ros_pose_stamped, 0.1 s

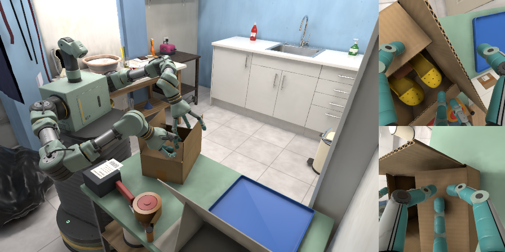R 610 -87 939, 39 55 -74, -43 -60 -67, 17, tips 0 -18 147, 15 9 147, -13 2 144. L 634 36 972, 44 4 -90, 90 6 44, 123, tips 0 69 147, 64 -34 146, -59 -34 147. Base. Camera 1006 -832 1544, -34 79 -50, 91 41 1
right_pose: {position: {x: 0.6101, y: -0.0869, z: 0.9389}, orientation: {x: -0.888, y: 0.285, z: -0.111, w: 0.344}}
right_gripper: {position: 0.0172}
right_thumb: {thumb_x: 0.0000, thumb_y: -0.0184, thumb_z: 0.1467}
right_index: {index_x: 0.0153, index_y: 0.0090, index_z: 0.1467}
right_middle: {middle_x: -0.0134, middle_y: 0.0023, middle_z: 0.1442}
left_pose: {position: {x: 0.6343, y: 0.0358, z: 0.9718}, orientation: {x: 0.665, y: 0.712, z: 0.167, w: 0.152}}
left_gripper: {position: 0.1233}
left_thumb: {thumb_x: 0.0000, thumb_y: 0.0688, thumb_z: 0.1467}
left_index: {index_x: 0.0636, index_y: -0.0343, index_z: 0.1456}
left_middle: {middle_x: -0.0585, middle_y: -0.0344, middle_z: 0.1467}
base: {forward: 0.0000, left: 0.0000, turn_left: 0.000}

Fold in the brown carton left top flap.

right_pose: {position: {x: 0.6103, y: -0.0842, z: 0.9256}, orientation: {x: -0.889, y: 0.285, z: -0.110, w: 0.342}}
right_gripper: {position: 0.0235}
right_thumb: {thumb_x: 0.0000, thumb_y: -0.0181, thumb_z: 0.1463}
right_index: {index_x: 0.0156, index_y: 0.0091, index_z: 0.1469}
right_middle: {middle_x: -0.0214, middle_y: 0.0113, middle_z: 0.1492}
left_pose: {position: {x: 0.6346, y: 0.0213, z: 0.9456}, orientation: {x: 0.663, y: 0.714, z: 0.165, w: 0.154}}
left_gripper: {position: 0.1167}
left_thumb: {thumb_x: 0.0000, thumb_y: 0.0687, thumb_z: 0.1467}
left_index: {index_x: 0.0501, index_y: -0.0343, index_z: 0.1474}
left_middle: {middle_x: -0.0595, middle_y: -0.0347, middle_z: 0.1465}
base: {forward: -0.0001, left: -0.0002, turn_left: 0.000}
